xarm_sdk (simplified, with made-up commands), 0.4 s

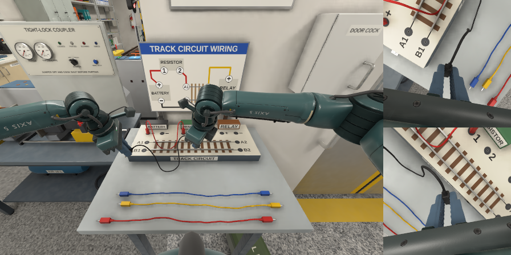R 498 -18 964, 32 12 -94, 82 -53 21, 12. L 477 224 945, 20 -21 -96, -94 -32 -13, 12. Base. Head 0 37. Camera 116 0 1319, 80 0 -60, 0 -100 0
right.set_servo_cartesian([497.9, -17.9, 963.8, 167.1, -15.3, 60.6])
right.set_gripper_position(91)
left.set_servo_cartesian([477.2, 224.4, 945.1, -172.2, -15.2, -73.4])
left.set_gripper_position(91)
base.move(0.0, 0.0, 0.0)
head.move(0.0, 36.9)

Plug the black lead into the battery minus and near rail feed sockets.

right.set_servo_cartesian([553.4, 50.0, 963.5, 168.0, -31.4, 52.6])
right.set_gripper_position(0)
left.set_servo_cartesian([512.4, 230.8, 955.7, -172.6, -30.4, -68.5])
left.set_gripper_position(0)
